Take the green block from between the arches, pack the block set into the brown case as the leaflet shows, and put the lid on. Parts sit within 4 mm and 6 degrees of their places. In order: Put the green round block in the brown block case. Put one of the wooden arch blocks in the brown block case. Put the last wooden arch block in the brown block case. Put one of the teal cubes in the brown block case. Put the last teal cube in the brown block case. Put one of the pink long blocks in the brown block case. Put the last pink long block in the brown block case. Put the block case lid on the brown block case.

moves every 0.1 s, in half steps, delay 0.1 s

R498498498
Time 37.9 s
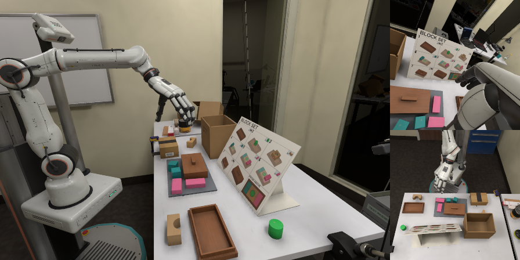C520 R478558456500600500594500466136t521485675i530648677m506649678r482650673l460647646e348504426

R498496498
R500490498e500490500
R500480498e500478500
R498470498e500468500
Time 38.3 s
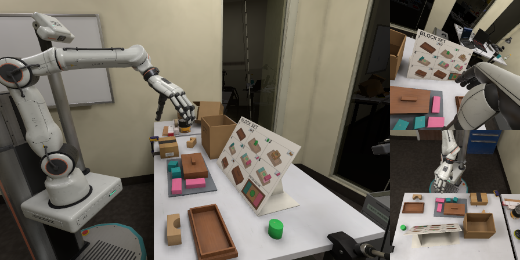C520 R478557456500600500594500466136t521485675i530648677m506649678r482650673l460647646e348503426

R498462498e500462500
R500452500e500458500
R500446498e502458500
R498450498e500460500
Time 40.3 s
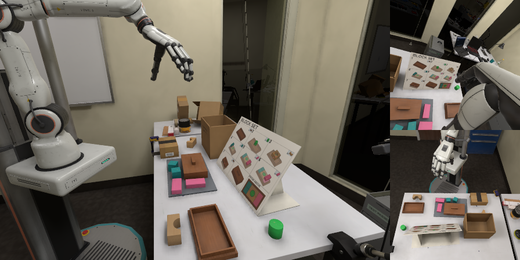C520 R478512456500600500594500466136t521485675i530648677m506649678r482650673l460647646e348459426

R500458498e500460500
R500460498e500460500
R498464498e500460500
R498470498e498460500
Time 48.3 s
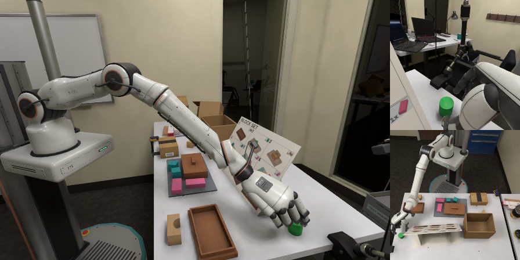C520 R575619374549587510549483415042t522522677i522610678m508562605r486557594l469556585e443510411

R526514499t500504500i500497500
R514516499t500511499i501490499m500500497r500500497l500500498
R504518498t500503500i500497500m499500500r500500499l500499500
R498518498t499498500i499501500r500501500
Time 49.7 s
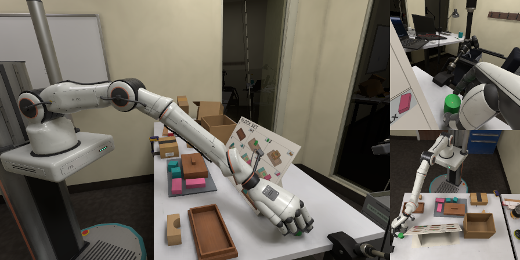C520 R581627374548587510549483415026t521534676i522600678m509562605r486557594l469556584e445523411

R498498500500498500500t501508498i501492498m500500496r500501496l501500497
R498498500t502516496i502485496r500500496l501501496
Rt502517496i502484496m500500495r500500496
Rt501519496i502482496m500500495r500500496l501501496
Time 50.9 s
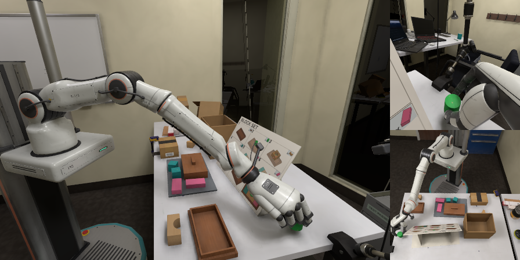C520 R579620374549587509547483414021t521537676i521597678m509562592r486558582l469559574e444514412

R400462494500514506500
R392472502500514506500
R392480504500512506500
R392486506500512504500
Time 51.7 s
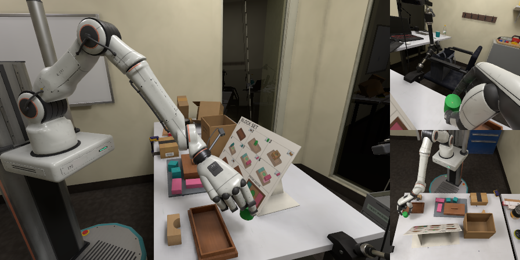C520 R536607373548588500531483406021t521537676i521597678m509563589r486560580l469560572e428478416

R396500508502510500500
R410510505502510500500
R430524503502510500500
R454536504500506500500
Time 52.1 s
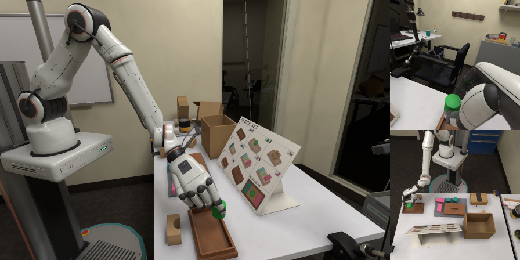C520 R516607375549587497524483404021t521537676i521597678m509563589r486560580l469560572e421470418

R480540503500502500500
R494530500
R498512500
R496500500
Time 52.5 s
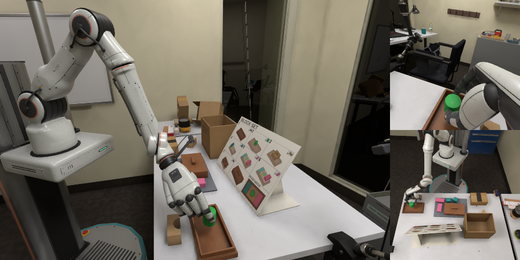C520 R509615375550587495520483403021t521537676i521597678m509563589r486560580l469560572e424473417

hold
hold
R498502500
R498506502500502500500
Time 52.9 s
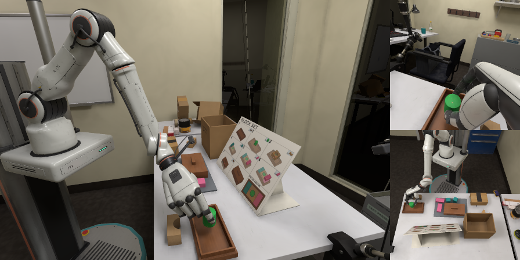C520 R508615375549587495520483403021t521537676i521597678m509563589r486560580l469560572e424474417

R498508504
R498508504
R498508502
R498508502
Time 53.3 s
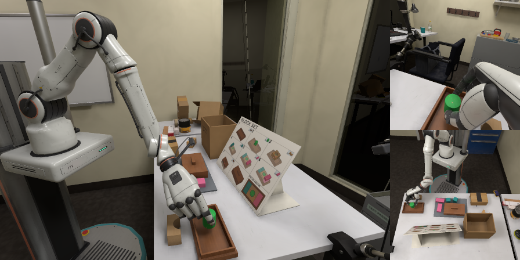C520 R508618376549587495519483403021t521537676i521597678m509563589r486560580l469560572e426475418

R498508502500502498500
R498508500
R498508500
R498508500
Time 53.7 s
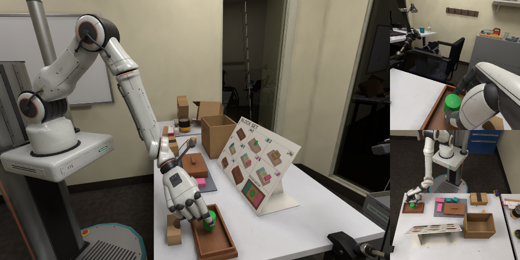C520 R508620376550587494518483403021t521537676i521597678m509563589r486560580l469560572e427477418

R498510500
R498510498
R496508498
R496508500
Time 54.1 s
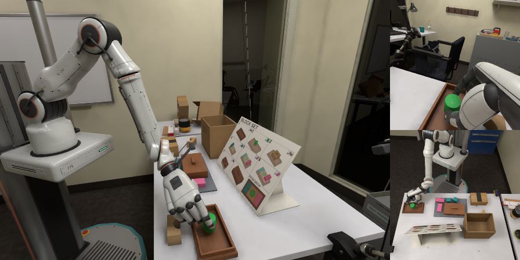C520 R508622376550587494518483403021t521537676i521597678m509563589r486560580l469560572e429479417

R498508500
R498508500
R498510500
R498510500
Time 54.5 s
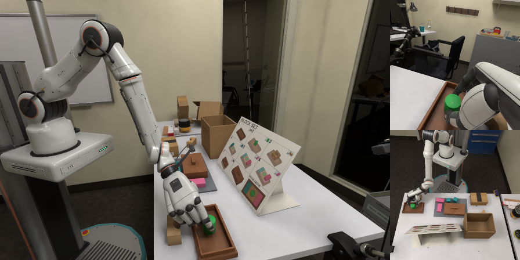C520 R508624376550587494518483403021t521537676i521597678m509563589r486560580l469560572e430481417

R498508498
R498508498
R498506500
R498498500
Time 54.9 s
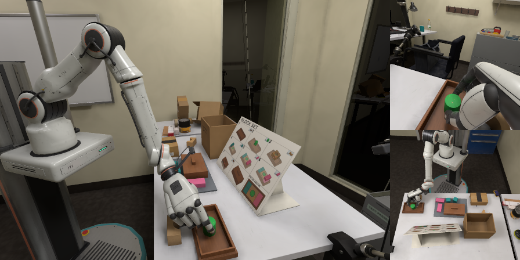C520 R508626376550586494518483403021t521537676i521597678m509563589r486560580l469560572e431482417

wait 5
Rt501513497i502486497m500501500r500501499
Rt500504499i500495499r500501500
Rt500499500i500501500m500499500r500499500
Rt500499500m500499500r500499500
Rt500498500i500502500
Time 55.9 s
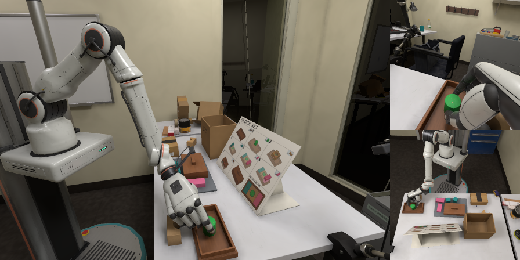C520 R508626376550587494518483403024t521536676i521599678m509563589r486560580l469560572e431482417

Rt500498500i500502500
Rt500494500i500505500m500500503r500500502l500499502
Rm500499508r500499505
Rm500501510l501497507
Rm500500509r500498509l501498504
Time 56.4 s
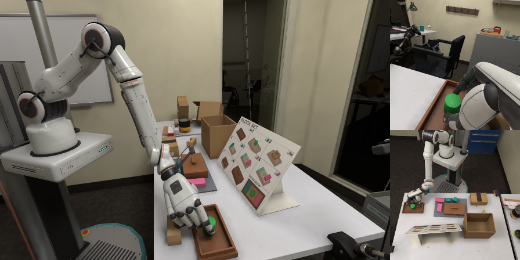C520 R508626376550587494518483403031t521530676i521604678m509562594r486559583l469559574e431482417

R498494500m500500508l501498507
R498482500m500499506r499499506l501499506
R498466500t500497500i500502500m500500503l501499506
R496450500t500491500i500508500m499500502r500500503l500500503
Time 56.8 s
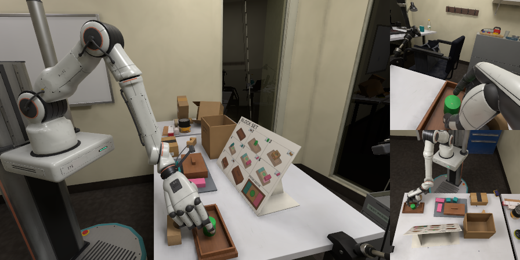C520 R508625376550587494518483403032t521529676i521604678m509562603r486557591l470556581e430481417

R488444500t500486500i500513500
R466452503502502500500t500483500i500517500
R444466506504504500500t500482500i500517500
R432478508504504500500t500483500i500516500
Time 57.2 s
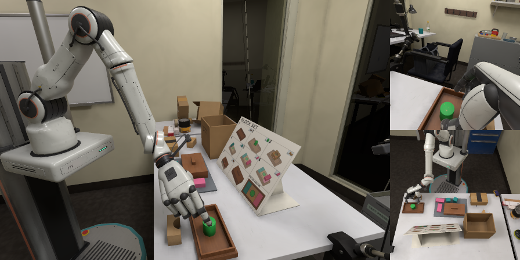C520 R505614376550587494517484403052t521516676i521617678m508562605r486557593l469556584e423472418

R430484509502504502500
R428490509502504502500
R428494509504502502500
R432496506504502502500
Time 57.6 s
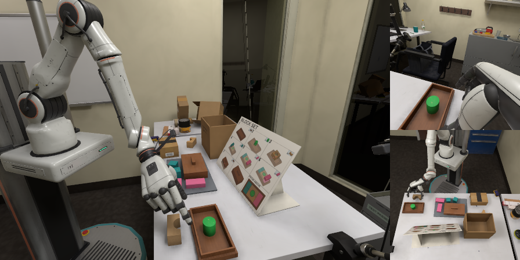C520 R488610379549587495514486402077t521500676i521633678m508562605r486557593l469556584e415465420

R436500506502504502500
R444510508502504502500
R456518508504502502500
R474526503
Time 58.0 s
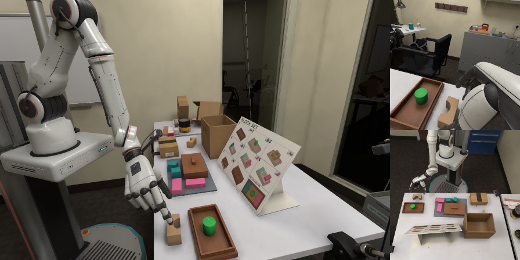C520 R475611380548588496512488401077t521499676i521633678m508562605r486557593l469556584e412461420

R488532500
R498530500
R498522500
R498512500
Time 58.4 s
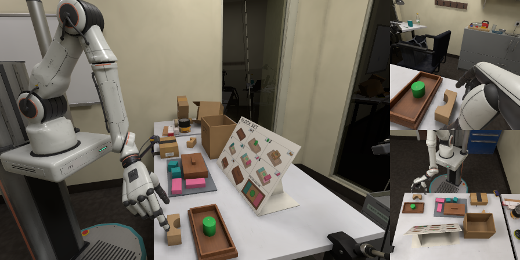C520 R473618381548588496512489401077t521499676i521633678m508562605r486557593l469556584e416466418

hold
hold
hold
R508504490500502500500t500505501i500496500
R517512481t500507501m500500499
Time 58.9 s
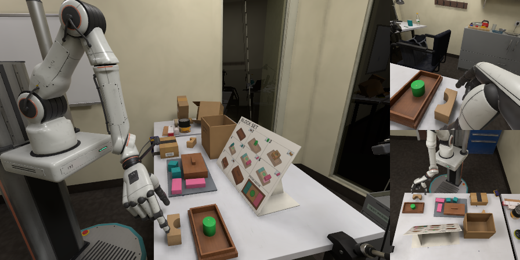C520 R473619381548588496512489401077t521499676i521633678m508562605r486557593l469556584e418467418

R521516477500502500500t500503500i500499500m501500500
R517514479t500501500i500498500
R510516490t500508500i500491500m500500498r500500498l501500498
R502520498t500502500i500498500m499500500r499500500l501500500
